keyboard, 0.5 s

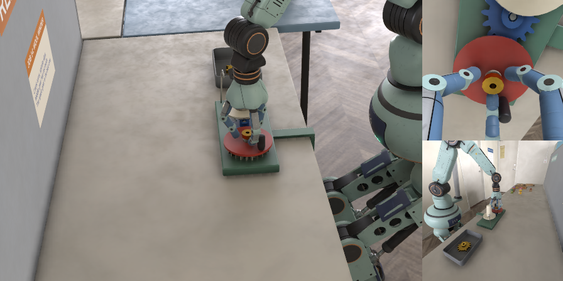R 41 939 1348, -1 100 0, 98 1 -19, 37, tips 0 -26 147, 23 13 146, -23 13 147. Base. Camera 1004, -3 58 82, 100 5 0

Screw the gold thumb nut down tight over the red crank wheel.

> q27 x28 thumb 0 6 0 index -5 -3 0 middle 5 -4 0
